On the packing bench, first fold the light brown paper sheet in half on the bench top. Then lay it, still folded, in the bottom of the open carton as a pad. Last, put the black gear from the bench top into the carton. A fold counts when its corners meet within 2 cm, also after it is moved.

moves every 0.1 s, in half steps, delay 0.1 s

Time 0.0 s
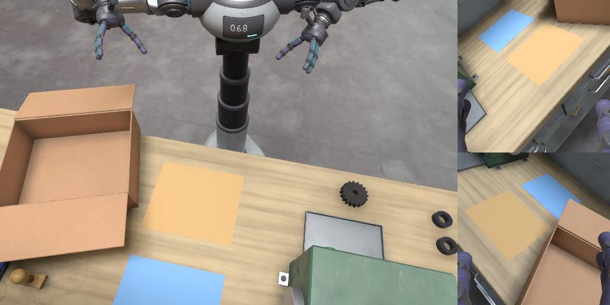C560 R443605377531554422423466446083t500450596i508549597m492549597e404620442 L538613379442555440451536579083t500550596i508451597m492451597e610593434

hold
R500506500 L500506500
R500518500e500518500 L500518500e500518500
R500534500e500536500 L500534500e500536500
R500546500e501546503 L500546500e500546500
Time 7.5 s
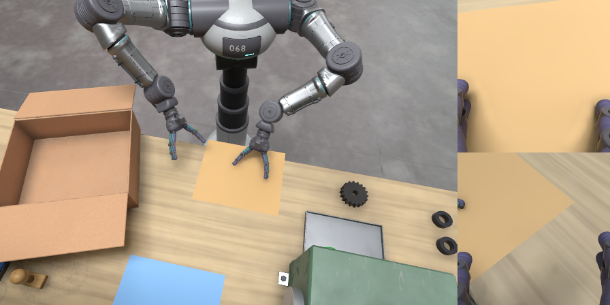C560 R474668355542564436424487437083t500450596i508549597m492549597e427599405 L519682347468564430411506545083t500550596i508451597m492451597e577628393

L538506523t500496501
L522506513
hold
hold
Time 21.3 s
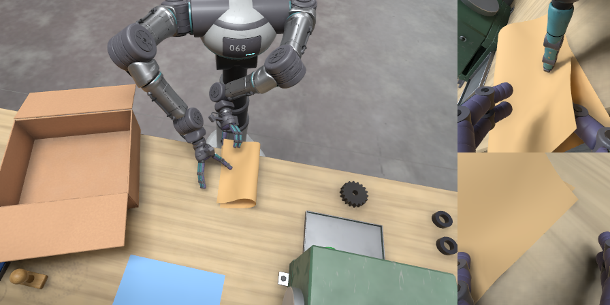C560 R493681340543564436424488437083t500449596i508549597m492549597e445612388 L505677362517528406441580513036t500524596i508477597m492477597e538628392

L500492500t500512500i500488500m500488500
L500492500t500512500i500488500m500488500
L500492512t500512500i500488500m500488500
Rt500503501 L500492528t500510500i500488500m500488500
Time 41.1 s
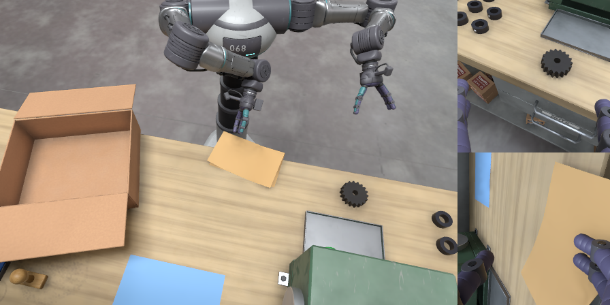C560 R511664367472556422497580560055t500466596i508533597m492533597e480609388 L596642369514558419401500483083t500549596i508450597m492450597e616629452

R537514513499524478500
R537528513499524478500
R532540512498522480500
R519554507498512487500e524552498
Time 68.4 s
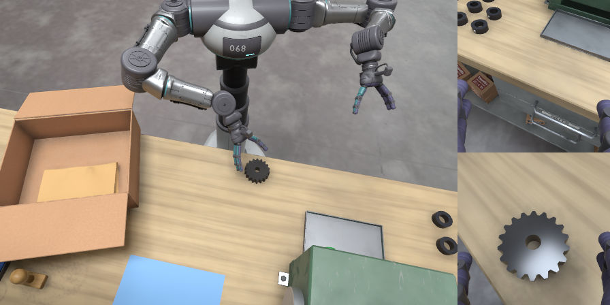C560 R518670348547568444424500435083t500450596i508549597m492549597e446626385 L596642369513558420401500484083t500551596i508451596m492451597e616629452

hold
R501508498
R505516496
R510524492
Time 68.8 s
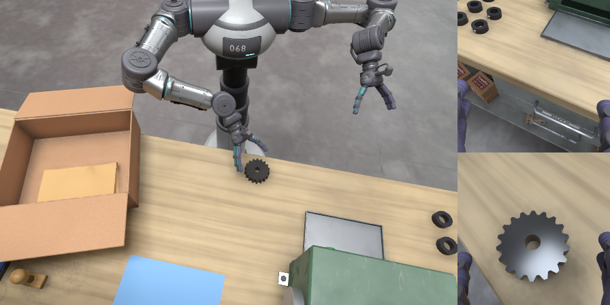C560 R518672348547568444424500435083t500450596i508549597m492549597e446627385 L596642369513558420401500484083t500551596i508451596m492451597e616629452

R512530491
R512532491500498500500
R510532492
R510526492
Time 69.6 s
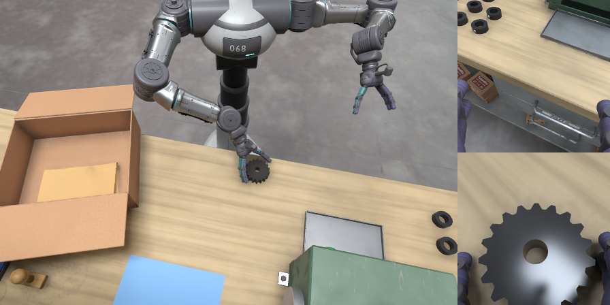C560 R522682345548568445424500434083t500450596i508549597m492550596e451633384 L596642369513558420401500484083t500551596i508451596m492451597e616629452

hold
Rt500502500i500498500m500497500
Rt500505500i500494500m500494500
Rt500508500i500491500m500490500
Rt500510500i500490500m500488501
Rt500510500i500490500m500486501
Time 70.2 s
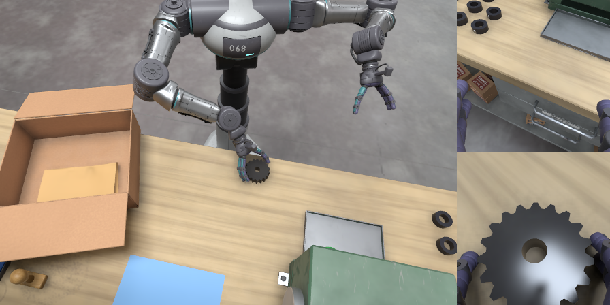C560 R522682345548568445424500435072t500458596i508540597m492544596e451633384 L596642369513558420401500484083t500551596i508451596m492451597e616629452

Rt500508500i500489500m500485501
Rt500504500i500499500m500489501
Rt500508502i500490501m500491502
Rt500521500i500479500m500483501
Rt500531496i500471497m500475499
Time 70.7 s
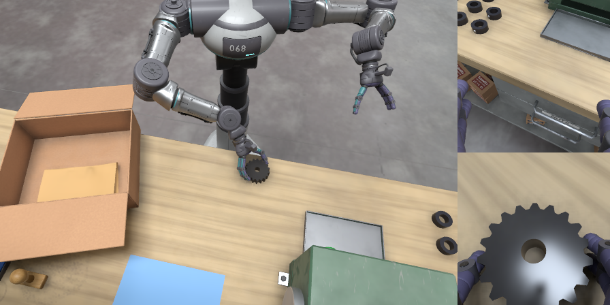C560 R522681345548568445424500435065t500462596i508538597m492539596e451633384 L596642369513558420401500484083t500551596i508451596m492451597e616629452

Rm500475499
Rt500532493i500469496m500473498
hold
Ri500469495
Ri500468495
R502500501
R502490501
R502476501
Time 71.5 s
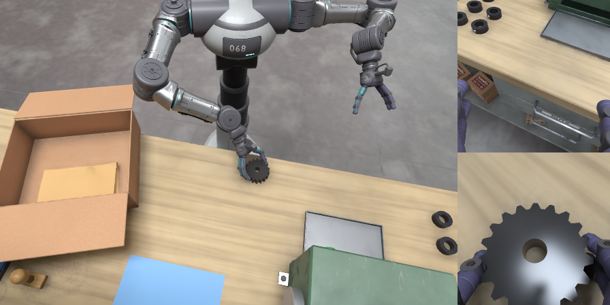C560 R522681345547568445424500435062t500464597i508537597m492537596e451633384 L596642369513558420401500484083t500551596i508451596m492451597e616629452

R500456500
R500444500
R499446502
R499460502
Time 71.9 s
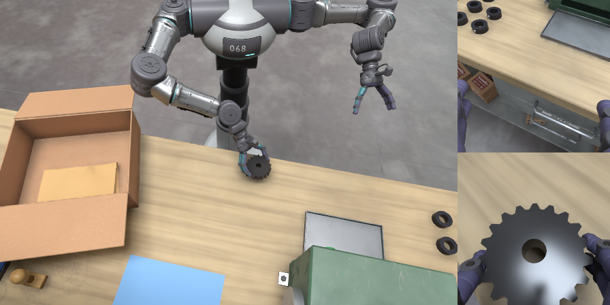C560 R522673345548568445424500435062t500464597i508537597m492537597e451626384 L596642369513558420401500484083t500551596i508451596m492451597e616629452

R500478500
R500490500
hold
hold
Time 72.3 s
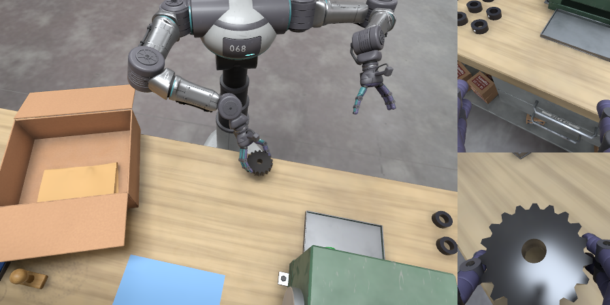C560 R522669345548568445424500435062t500464597i508537597m492537597e450624384 L596642369513558420401500484083t500551596i508451596m492451597e616629452

R487490499500504500500
R471482494500508500500e478498506
R451470489500512500500
R434460486498516499500
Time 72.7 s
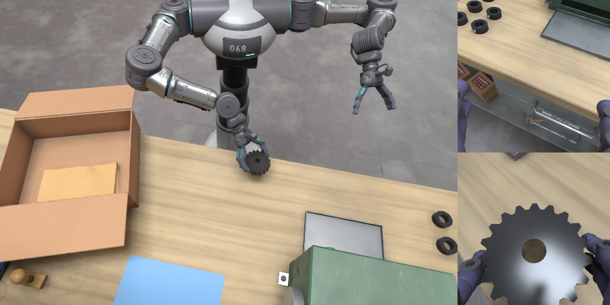C560 R519667344546568444423500437062t500464597i508537597m492537597e448624384 L596642369513558420401500484083t500551596i508451596m492451597e616629452

R420450482498520499500
R412444480500524500500
R407444480500526500500
R406444481500526500500
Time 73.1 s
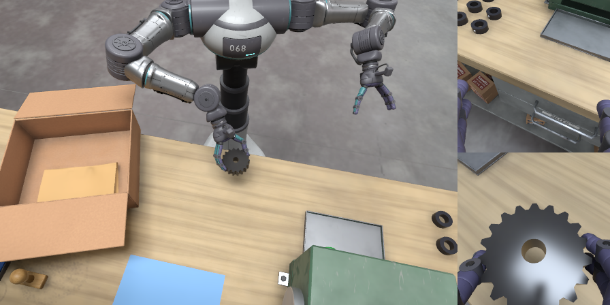C560 R500657339536568436413500451062t500464597i508537597m492537597e434617391 L596642369513558420401500484083t500551596i508451596m492451597e616629452

R405448480500526500500
R402452481500526500500e455492536
R401458483500526500500
R398462483499526502500
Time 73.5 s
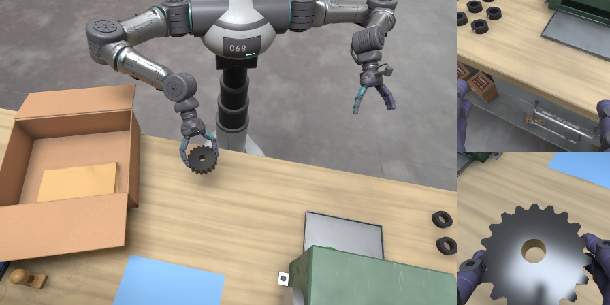C560 R480646335524568431405500468062t500464597i508537597m492537597e424614399 L596642369513558420401500484083t500551596i508451596m492451597e616629452

R397466485499526502500
R395472489500526500500
R394480490500526500500
R393486492500526500500
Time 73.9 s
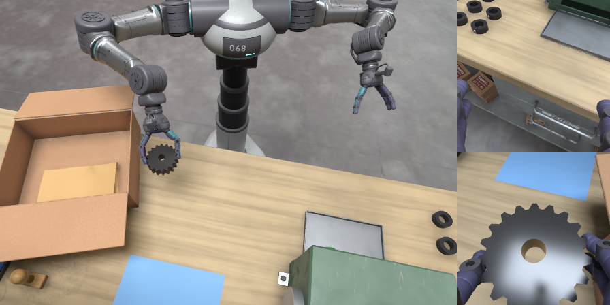C560 R460641332511568428401500485062t500464597i508537597m492537597e419614405 L596642369513558420401500484083t500551596i508451596m492451597e616629452

R393492492500526500500
R392496494500526500500
R391502495500526500500
R392506498500526500500
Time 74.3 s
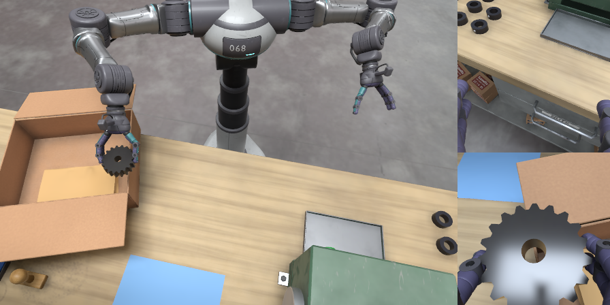C560 R437640330498568427400500504062t500464597i508537597m492537597e414616411 L596642369513558420401500484083t500551596i508451596m492451597e616629452

R394510497499526502500m500475497
R402518497499524502500
R418538497500520500500
R437558500500516500500
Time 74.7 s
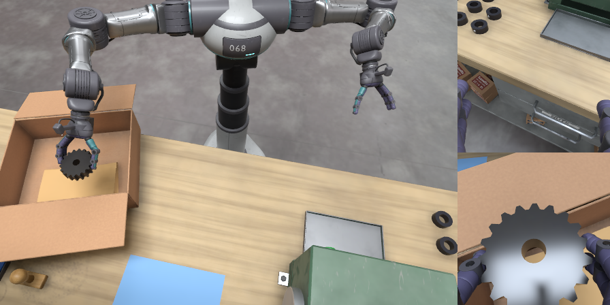C560 R414643329484568429403500522062t500464597i508537597m492537597e411619414 L596642369513558420401500484083t500551596i508451596m492451597e616629452

R462572501500510500500
R483578501e498528496
R495580501
R501578503
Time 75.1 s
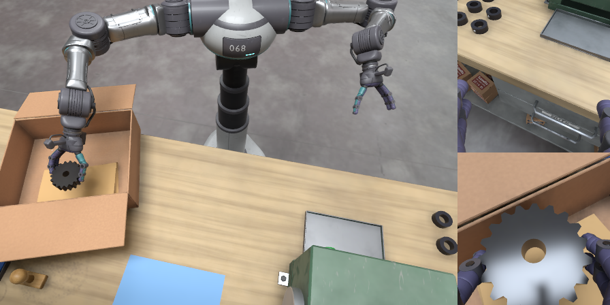C560 R404658329478568430405500530062t500464597i508537597m492537597e411624414 L596642369513558420401500484083t500551596i508451596m492451597e616629452

R503568502
R502558501
R502544501
R502530501
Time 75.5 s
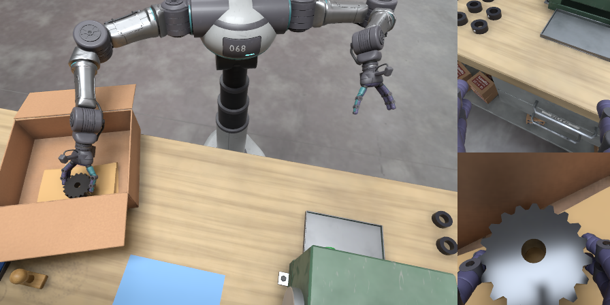C560 R404675329478568430405500530062t500464597i508537597m492537597e412628411 L596642369513558420401500484083t500551596i508451596m492451597e616629452

R501522503
R501520503
hold
R502502501
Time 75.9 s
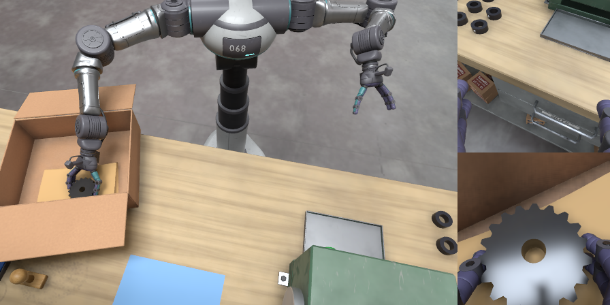C560 R404680329478568430405500530062t500464597i508537597m492537597e413630410 L596642369513558420401500484083t500551596i508451596m492451597e616629452

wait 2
R500500500t500525497i500476498m500481499
Rt500509500i500492500m500494500
Rt500499500i500501500m500501500
hold
Rt500499500
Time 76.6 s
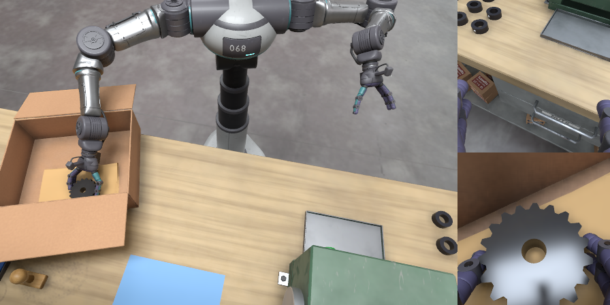C560 R404680329478568430405500530065t500462596i508539596m492539596e413630410 L596642369513558420401500484083t500551596i508451596m492451597e616629452

Ri500500501m500500501
Rt500497500i500502500m500502500
Rt500493500i500506500m500506500
Rt500491500i500509500m500510500
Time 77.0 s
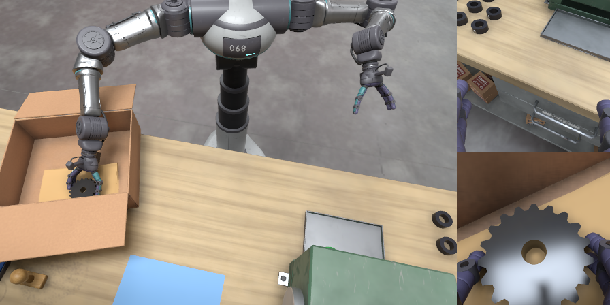C560 R404680329478568430405500530072t500458596i508542597m492541597e413630410 L596642369513558420401500484083t500551596i508451596m492451597e616629452

Rt500492500
Rt500495500
Rm500501500
R500496500
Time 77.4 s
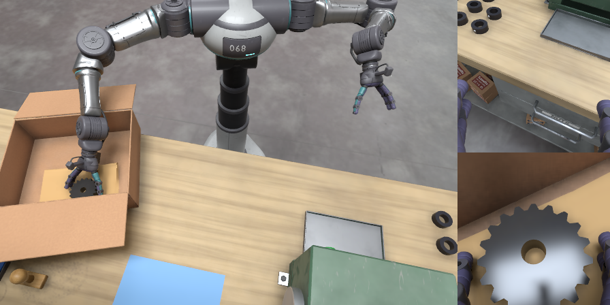C560 R404680329478568430405500530083t500450596i508549597m492550597e413630410 L596642369513558420401500484083t500551596i508451596m492451597e616629452

R500486500
R500474500
R501462503
R501448503
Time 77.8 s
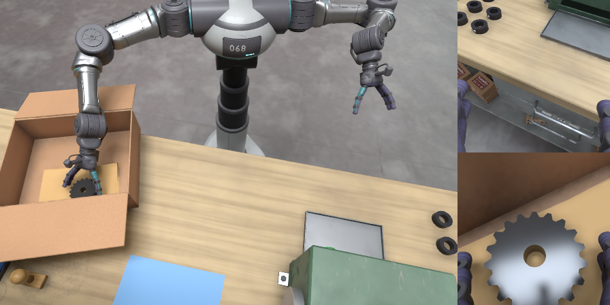C560 R404675329478568430405500530083t500450596i508549597m492550597e412628411 L596642369513558420401500484083t500551596i508451596m492451597e616629452

R504434509
R509420517
R511412521
R512410523
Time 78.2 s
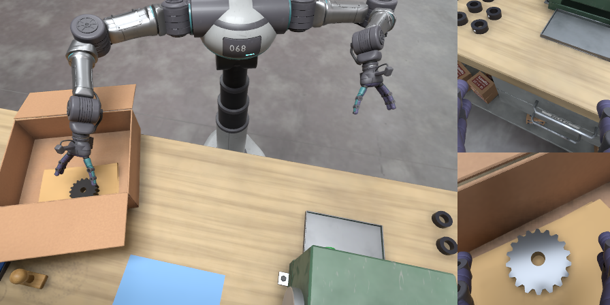C560 R405662331478568430405500530083t500450596i508549597m492550597e410625415 L596642369513558420401500484083t500551596i508451596m492451597e616629452

R512418523
R511430521
R508448514
R504464509
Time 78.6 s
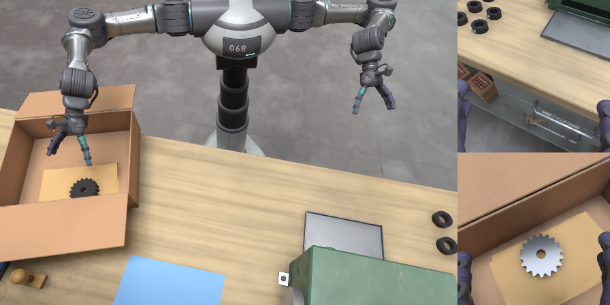C560 R408644336478568430405500530083t500450596i508549597m492550597e408622420 L596642369513558420401500484083t500551596i508451596m492451597e616629452

R502482504
hold
hold
hold
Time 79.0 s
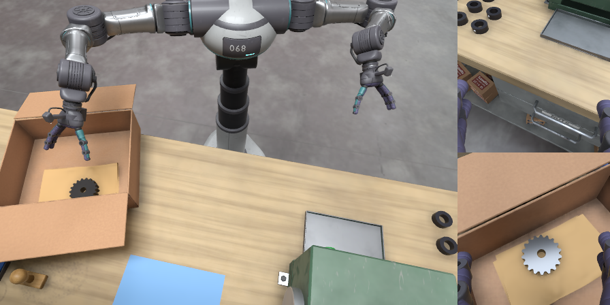C560 R408642336478568430405500530083t500450596i508549597m492550597e408621421 L596642369513558420401500484083t500551596i508451596m492451597e616629452

hold
hold
hold
hold
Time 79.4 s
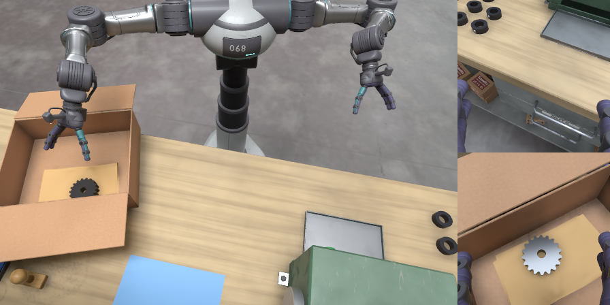C560 R408642336478568430405500530083t500450596i508549597m492550597e408621420 L596642369513558420401500484083t500551596i508451596m492451597e616629452

hold
hold
hold
hold
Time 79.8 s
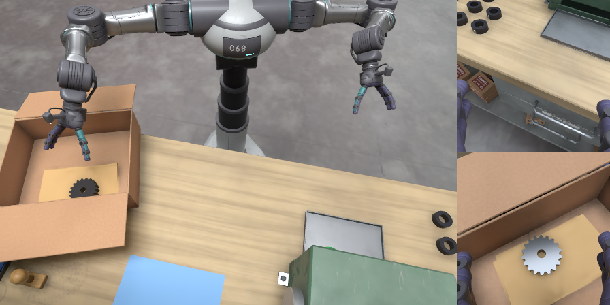C560 R408642336478568430405500530083t500450596i508549597m492550597e408621420 L596642369513558420401500484083t500551596i508451596m492451597e616629452

done
